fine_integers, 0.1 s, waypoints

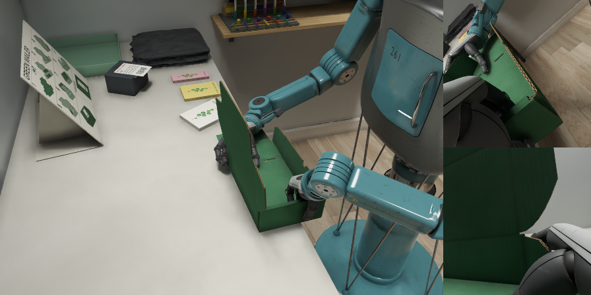R 494 -103 22, 17 87 -46, 91 4 40, 79, tips 30 1 125, 21 96 125, 4 95 125. L 403 115 25, 0 8 -100, -10 99 8, 18, tips 16 -32 123, 21 -64 124, 4 -67 123. Base. Camera 735 675 722, -19 -76 -62, -97 25 -1
49426,-10262,2159,-14155,-18857,-12824,7943,2997,139,12521,2097,9644,12504,401,9519,12516,40320,11465,2491,-1511,31337,1189,1829,1590,-3235,12257,2117,-6436,12359,419,-6693,12343,0,0,0

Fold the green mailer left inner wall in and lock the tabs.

49397,-10079,1537,-14136,-19084,-12845,8304,1526,-294,12475,2148,9432,12549,402,9542,12516,40190,11775,1762,-1513,31367,249,0,1790,-5435,11557,2017,-5136,12059,420,-6220,12247,-7,15,0
